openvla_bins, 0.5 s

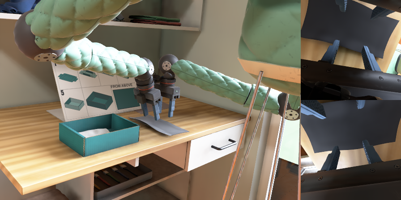R 63 54 1280, -7 97 24, -70 -22 67, 56. L 4 62 1221, 17 87 47, 71 23 -67, 55. Base. Camera 1221, 7 -97 -25

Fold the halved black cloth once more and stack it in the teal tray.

128 130 127 128 138 131 130 129 128 132 128 137 130 127 128 128 128
